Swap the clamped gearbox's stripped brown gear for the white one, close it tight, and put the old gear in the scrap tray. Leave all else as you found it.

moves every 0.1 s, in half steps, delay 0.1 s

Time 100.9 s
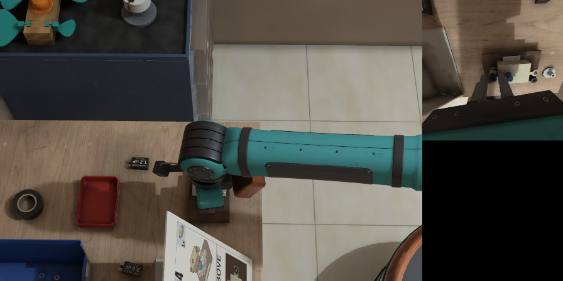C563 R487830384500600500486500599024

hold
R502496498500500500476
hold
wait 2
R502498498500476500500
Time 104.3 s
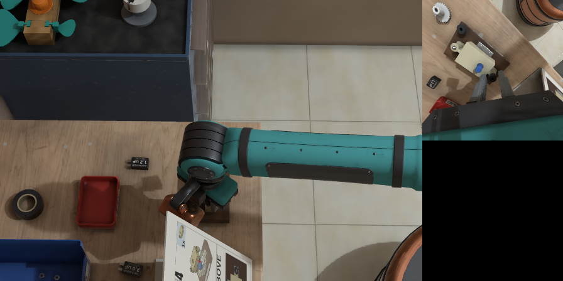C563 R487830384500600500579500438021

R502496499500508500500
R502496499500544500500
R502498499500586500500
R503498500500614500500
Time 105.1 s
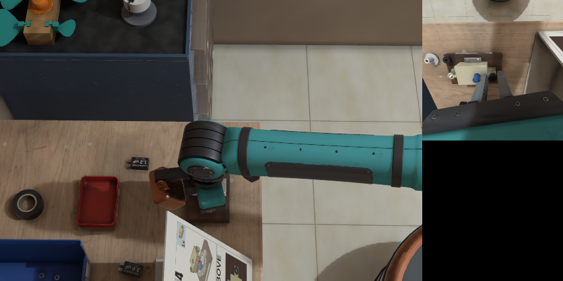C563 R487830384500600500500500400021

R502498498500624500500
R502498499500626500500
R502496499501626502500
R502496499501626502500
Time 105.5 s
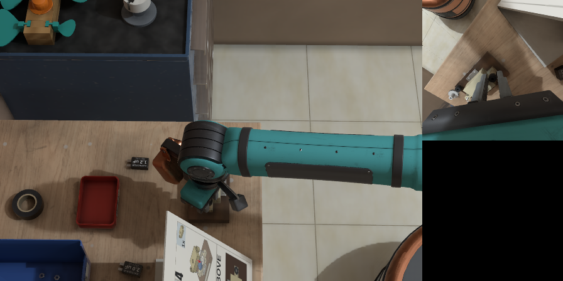C563 R487830384500600500429500429021

R501498498500624500500
R501498498500624500500
R502498499500626500500
R502496498500626500500
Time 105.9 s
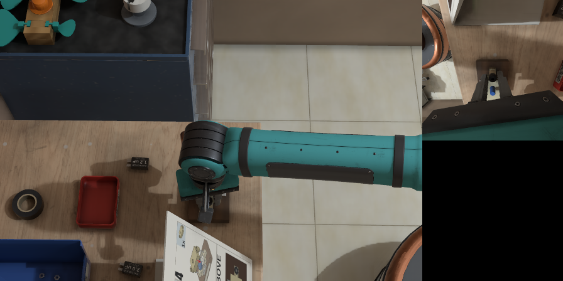C563 R487830384500600500400500499021

R502498500500626500500
R502498499500624500500
R502498499500624500500
R502498499500624500500
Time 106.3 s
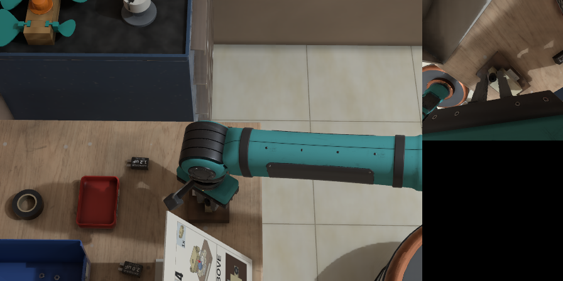C563 R488830384499600500436499577021

R501498498498618499500
R503498499498582499500
R503496499500542500500
hold
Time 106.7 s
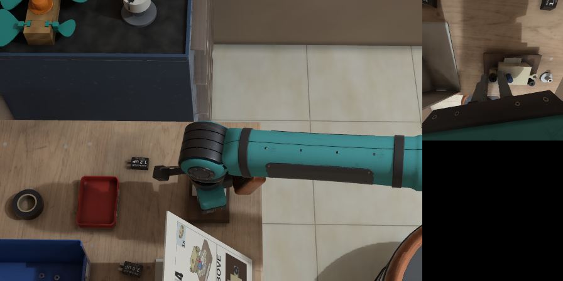C563 R488830384500600500485500599021

hold
R502498500
hold
hold
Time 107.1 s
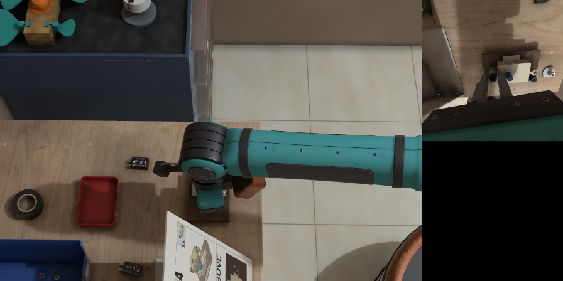C563 R488830384500600500487500599021

hold
R502498500
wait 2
R502498498500500500489
hold
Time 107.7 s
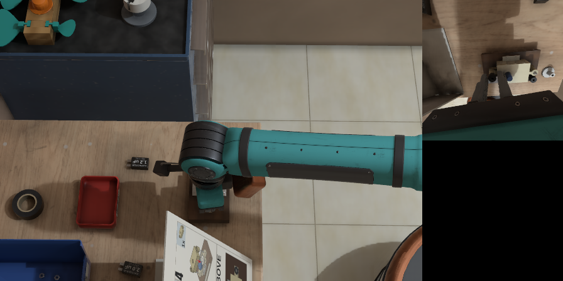C563 R488830384500600500487500599016

hold
hold
R502498500500476500500
R502498500500434500500
R502498500500396500500
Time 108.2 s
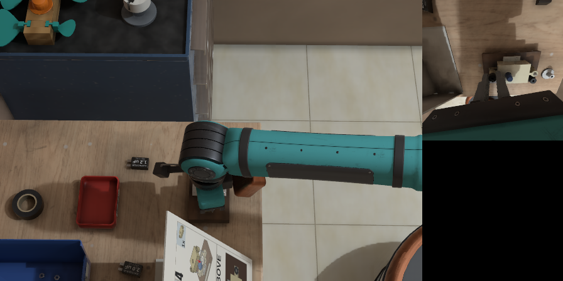C563 R488830384500600500472500596016

R502498501500380500500
R500498500500376500500
R501498498500376500500
R501498499500374500500
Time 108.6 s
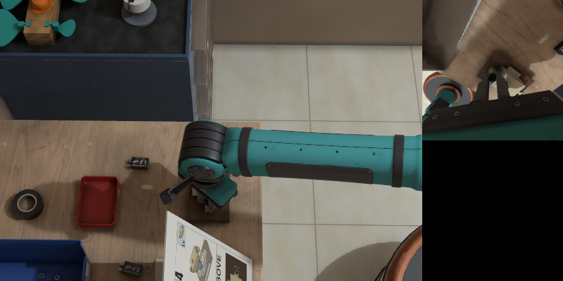C563 R488830384500600500414500551016

R502498499500374500500
R502498499500374500500
R502498500500374500500
R502498500500376500500
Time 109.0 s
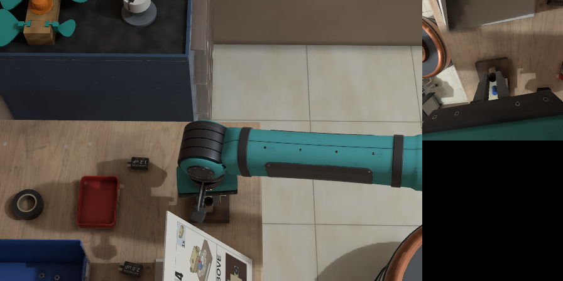C563 R487830384500600500403500475016

R502498499500376500500
R503498499500374500500
R503498500500374500500
R503498500500374500500
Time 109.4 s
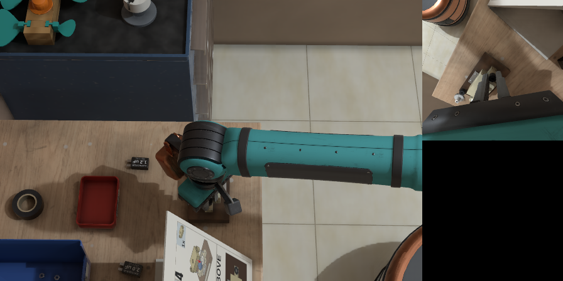C563 R487830384500600500449500414016

R503498501500376500500
R502498499500374500500
R502498500500374500500
R502498500500374500500
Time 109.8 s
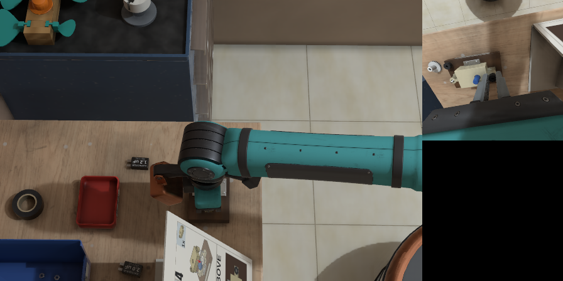C563 R487830384500600500525500403016

R502498500500376500500
R502498501500398500500
R503498500500440500500
hold
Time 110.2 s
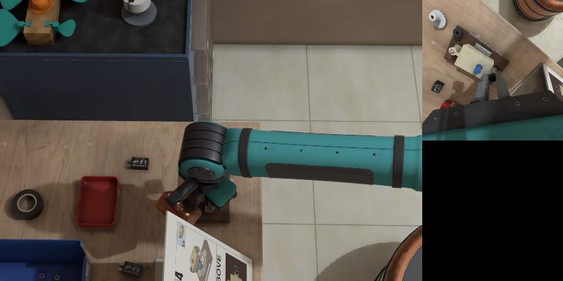C563 R487830384500600500578501438016

R503498500
hold
hold
R503498500500500500510
R503498500500500500506
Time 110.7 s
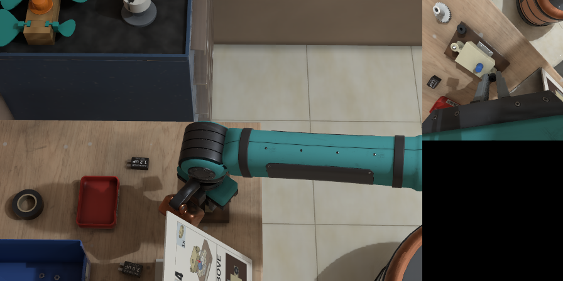C563 R487830384500600500579500438026

hold
hold
R502498499500524500500
R502498499500564500500
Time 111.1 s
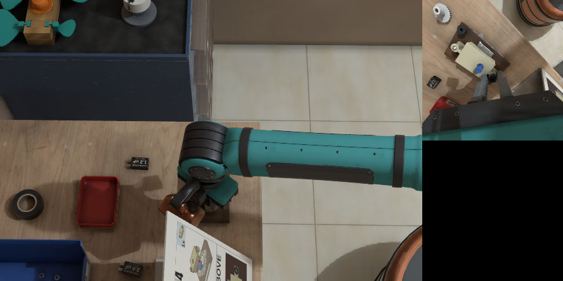C563 R488830384500600500574500432022

R502496499500602500500
R503496500500622500500
R503496499500626500500
R503498499500626500500
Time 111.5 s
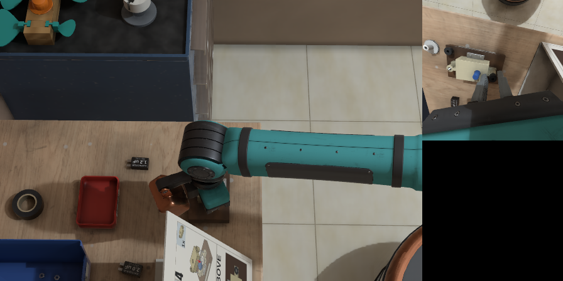C563 R488830384500600500509500400022

R502498498500626500500
R502498500500626500500
R502498500500626500500
R502496499502624499500
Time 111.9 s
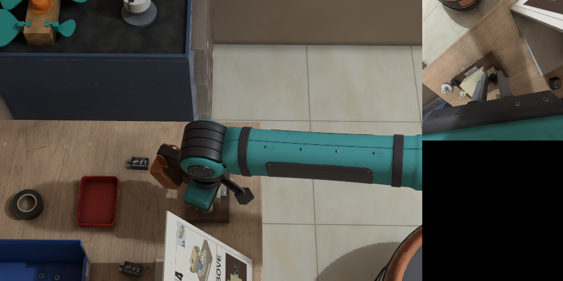C563 R488830384500600499444500417022

R502498499502624499500
R501496499501624499500
R501498498502626501500
R501496498502626501500
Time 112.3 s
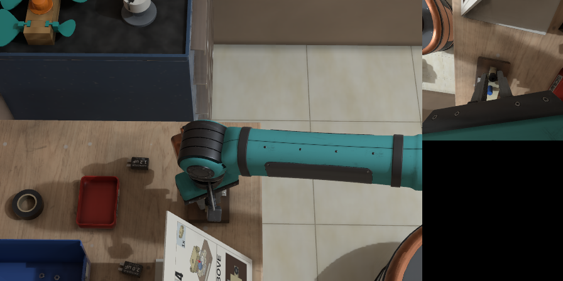C563 R487830384500600500401500490022

R502498498500626500500
R502498498500624500500
R502498500500624500500
R502496499500626500500
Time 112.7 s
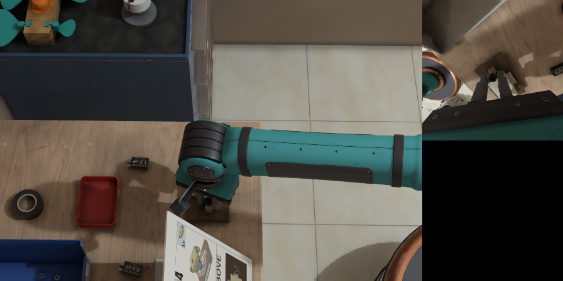C563 R488830384500600500416500555022

R502496499500626500500
R501498499500626500500
R501498498500602500500
R503498499500560500500
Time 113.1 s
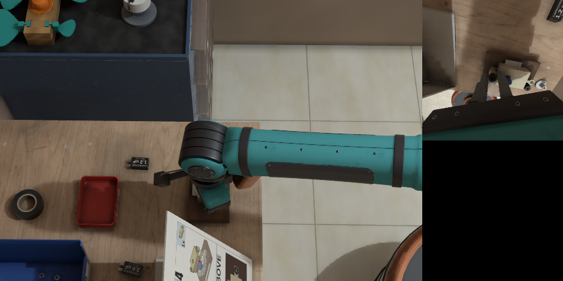C563 R487830384500600500477500597022

hold
R502498500
R502498500500500500500
hold
hold
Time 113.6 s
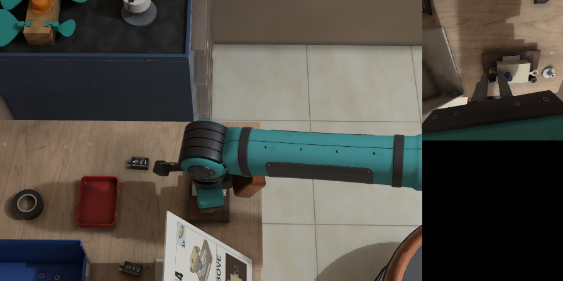C563 R488830384500600500487500599022

R502496498500500500489
hold
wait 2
R502498500500476500500
R502498500500434500500
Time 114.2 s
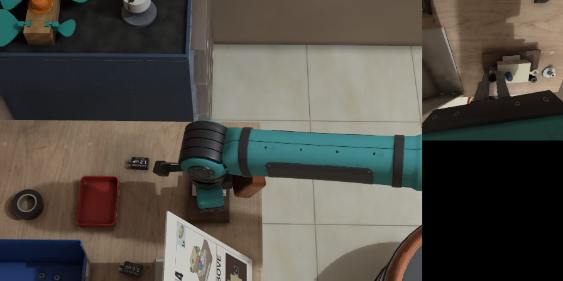C563 R488830384500600500486500599016

R502498500500398500500
R500498500500380500500
R501498498500376500500
R501498498500374500500
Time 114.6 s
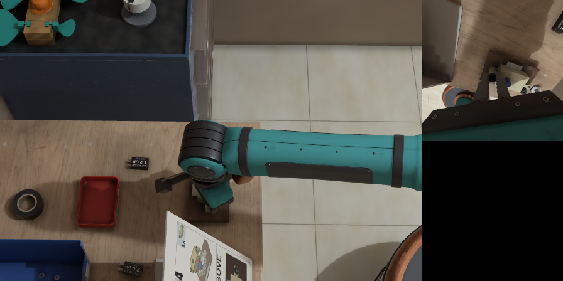C563 R488830384501600500425501566016

R501498499501374501500
R502498499501374502500
R502498499500374500500
R502498500498374500500
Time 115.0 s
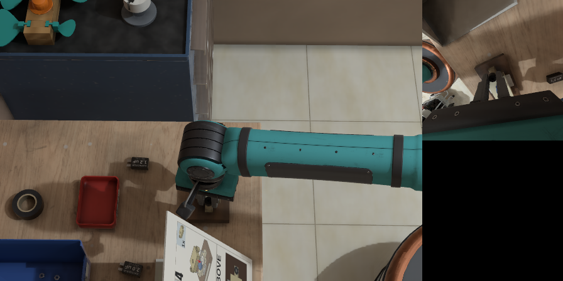C563 R487830384500600500400500504016

R502498498498376500500
R502498499499376502500
R503498499499376502500
R503498500499374502500
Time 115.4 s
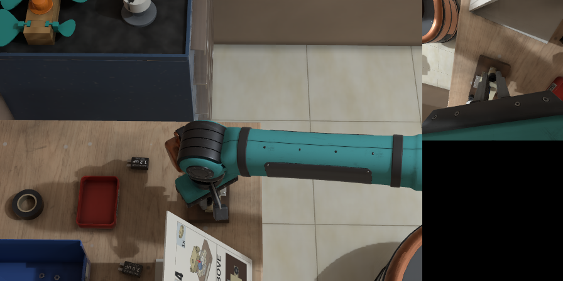C563 R487830384500600500433500426016

R503498500500374500500
R502498499500374500500
R502498499500374500500
R504498499500374500500
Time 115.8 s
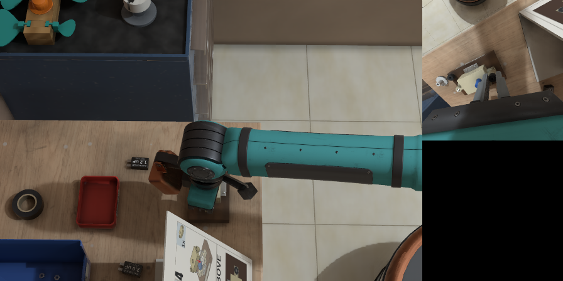C563 R487830384500600500495500400016

R504498500500374500500
R502498500500376500500
R503498499498398499500
R503498500498440499500
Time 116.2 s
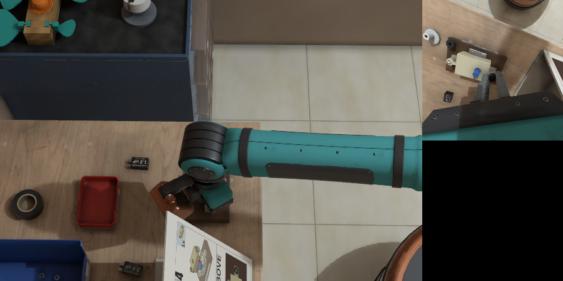C563 R487830384500600500567500426016

hold
hold
hold
R503498500500500500510
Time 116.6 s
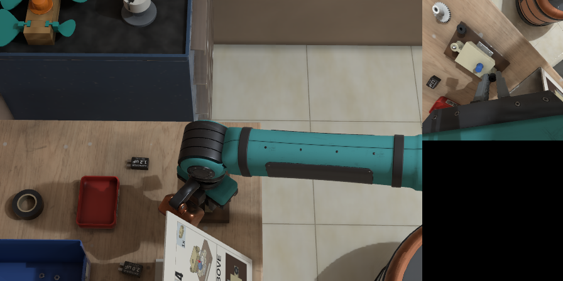C563 R487830384500600500579500438016

R503498500500500500506
R503496500500508500500
R502496499500544500500
R502498499502584499500
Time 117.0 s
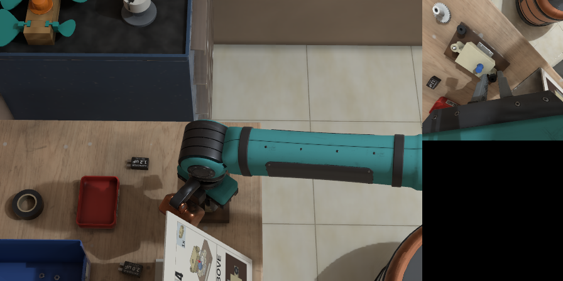C563 R488829384500600500577500436022

R501498499501614499500
R501498498502624501500
R503496499502626501500
R502496499502626501500
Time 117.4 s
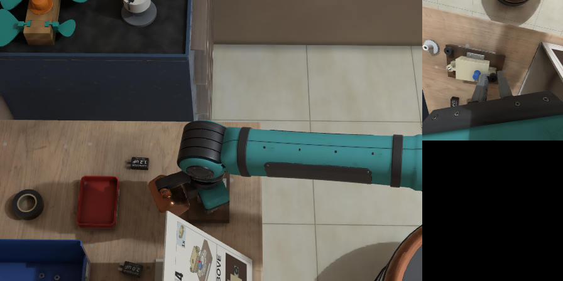C563 R487830384500600500519500402022

R502498500500626500500
R502498500500626500500
R502496499501626502500
R502496499501624502500
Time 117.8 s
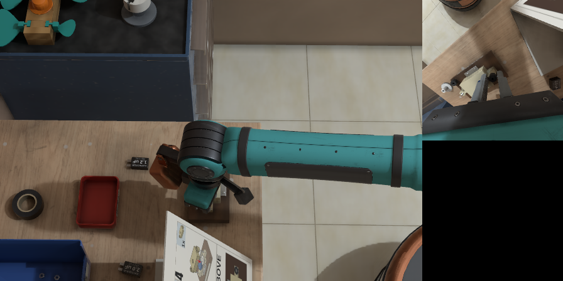C563 R488829384500600500436500423022

R502498499500624500500
R501498498500626500500
R501498498501626498500
R503496499503626499500
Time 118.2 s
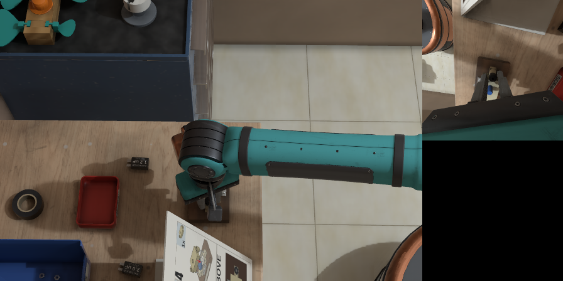C563 R487829384500600500400500490022

R502498498500624500500
R502498500500624500500
R502498499500626500500
R502496499500626500500
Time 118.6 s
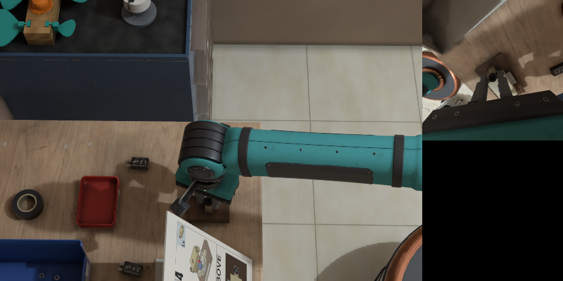C563 R488829384500600500416500555022

R502496499500626500500
R503496500500618500500
R503498499500582500500
R503498499500540500500
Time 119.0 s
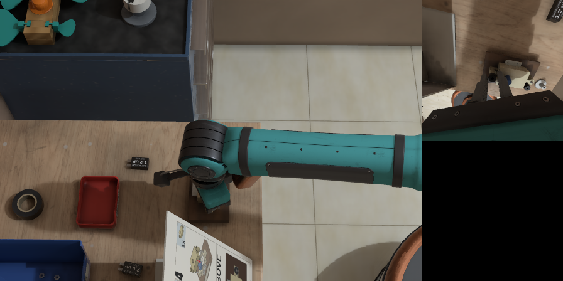C563 R488829384500600500482500598022

hold
hold
hold
R502498498500500500489
hold
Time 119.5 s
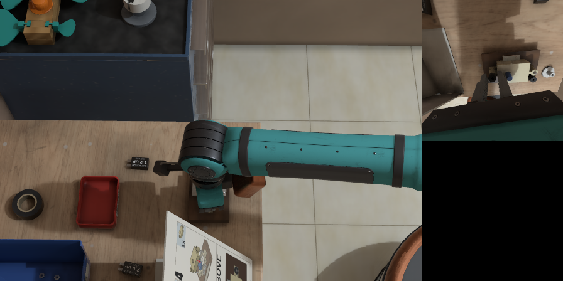C563 R488829384500600500486500599022

hold
hold
R502498500500476500500
R502498500500434500500
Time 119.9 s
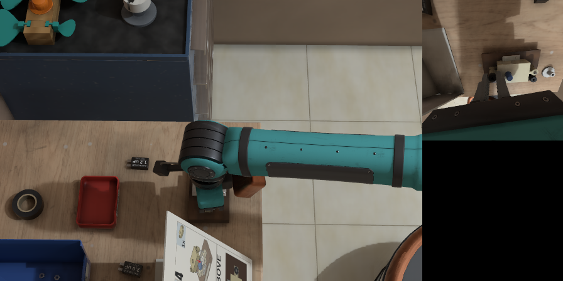C563 R488829384500600500484500599016

R502498500500396500500
R502498501500380500500
R501498498500376500500
R501498498500376500500
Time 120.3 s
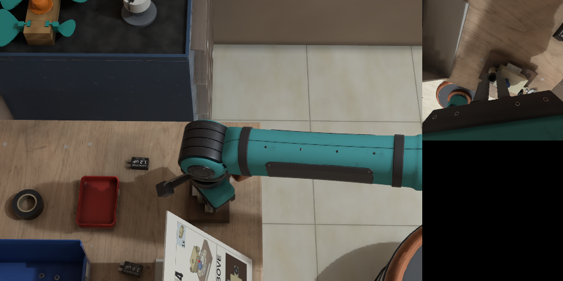C563 R488829384500600500425500566016

R501498499500374500500
R502498499500374500500
R502498499500374500500
R502498500500374500500
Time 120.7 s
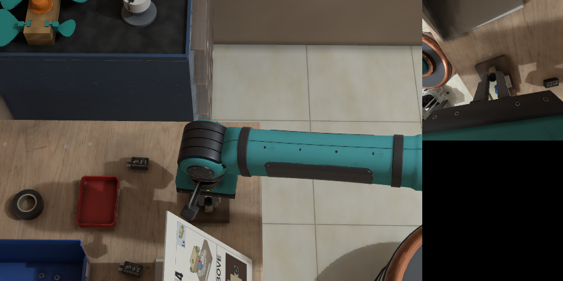C563 R487829384501600500400501494016

R502498498500374500500
R502498499500376500500
R503498499498376499500
R503498500498376499500
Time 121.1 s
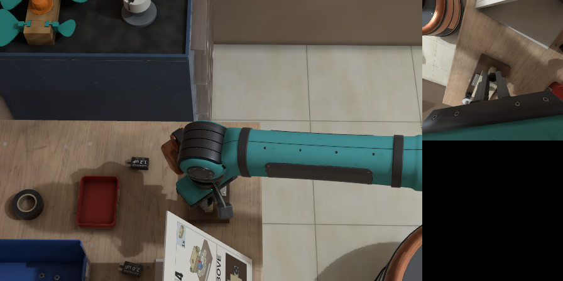C563 R487829384500600501433501426016

R504498499499374501500
R503498498498374501500
R504498499498374501500
R504498499500374498500
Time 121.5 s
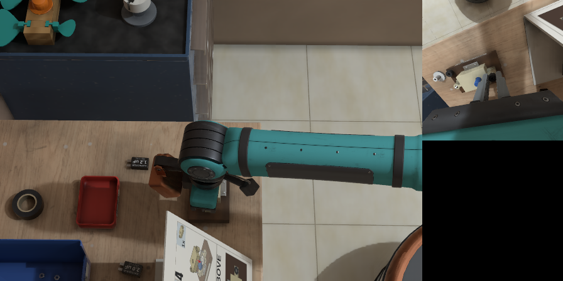C563 R487829384500600500515500401016

R504498500500374500500
R504498501500374500500
R504498500500398500500
R503498500501440498500
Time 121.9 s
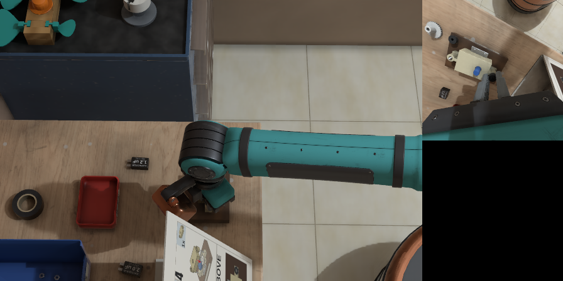C563 R487829384499600500572500431016

hold
R503498500
hold
hold
R503498500500500500510
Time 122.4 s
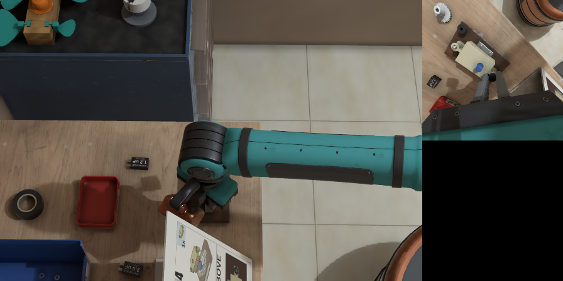C563 R487829384500600500579500438016

R503498500500500500506
hold
hold
R502498499500524500500
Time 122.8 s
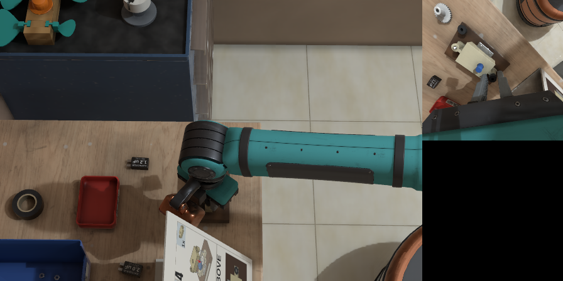C563 R488829384500600500579500438022

R502498499500566500500
R502498499500604500500
R503496500500622500500
R503496499500626500500
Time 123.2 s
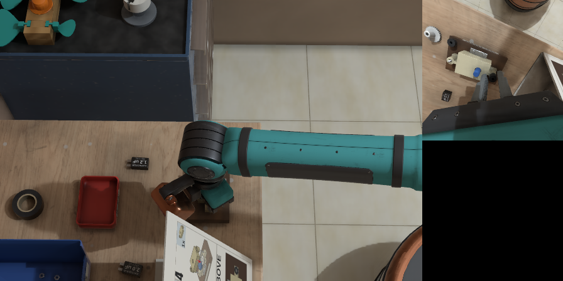C563 R487829384500600500538500407022

R503496499500626500500
R502498498500626500500
R502498498502624500500
R502498500502624500500
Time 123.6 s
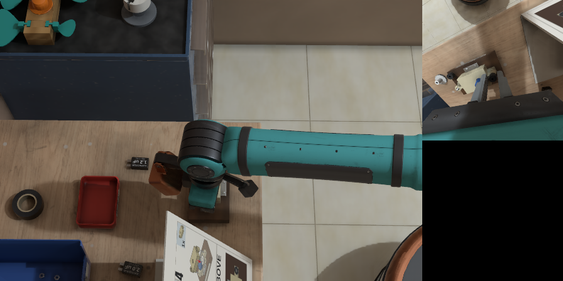C563 R488829384500600500461500408022

R502498499502624499500
R502498499500626500500
R501496499501626501500
R501496498502626501500
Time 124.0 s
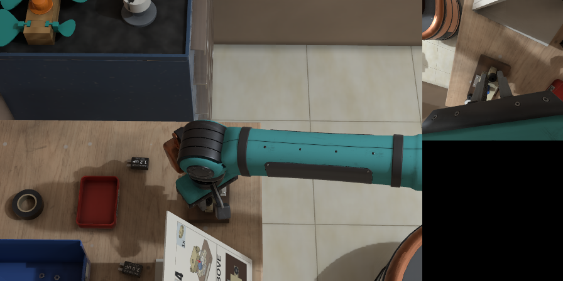C563 R488829384500600500408500462022

R503496499502626501500
R502498498500626500500
R502498498500624500500
R502498500500624500500
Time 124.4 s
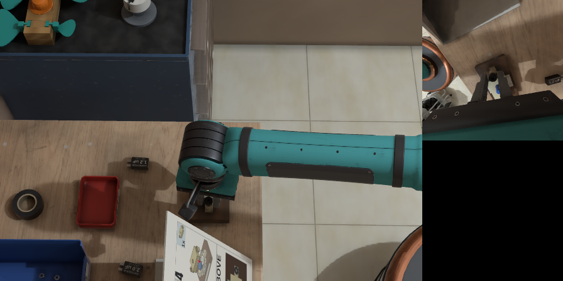C563 R488829384500600500411500546022

R502498499500624500500
R502498499500626500500
R501498499500626500500
R501498498500602500500
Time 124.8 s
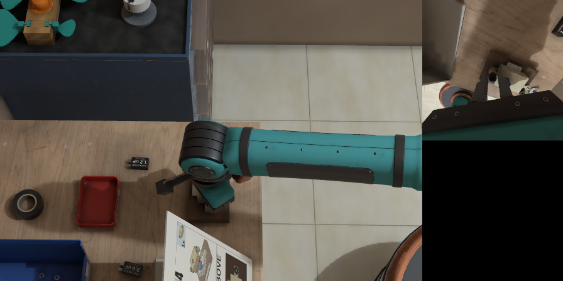C563 R488829384500600500461500592022

R500498500500560500500
hold
hold
R502496498
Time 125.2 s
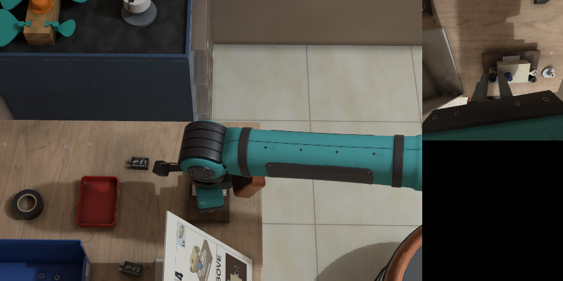C563 R487829384500600500486500599022

R502496498500500500500
hold
hold
R502498498500500500489
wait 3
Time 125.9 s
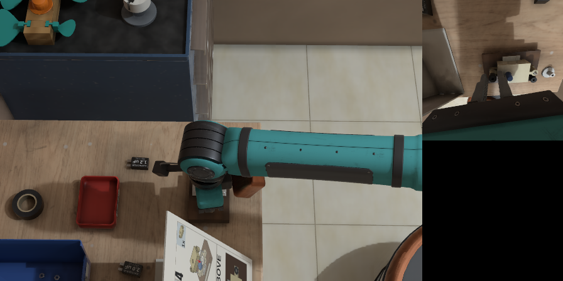C563 R487829384500600500487500599022

hold
hold
R502496500500476500500
R502496500500434500500
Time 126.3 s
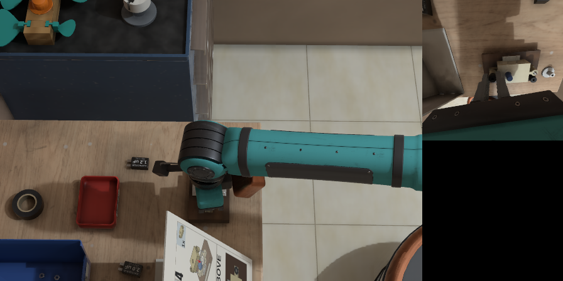C563 R487829384500600500484500599016

R502496500500398500500
R502496499500380500500
R503496499500376500500
R503496500500374500500
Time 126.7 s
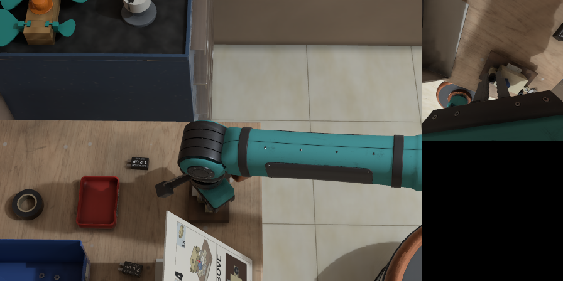C563 R487829384500600500419500559016

R503496500500374500500
R502496499500374500500
R502496499500374500500
R502494500498376500500
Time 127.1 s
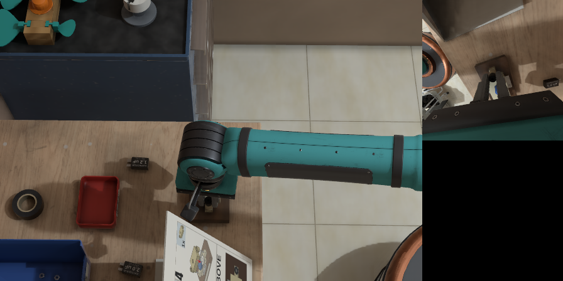C563 R487829384501600500401501484016

R502494500498376500500
R502494501499376502500
R503494499499374502500
R503494500499374502500
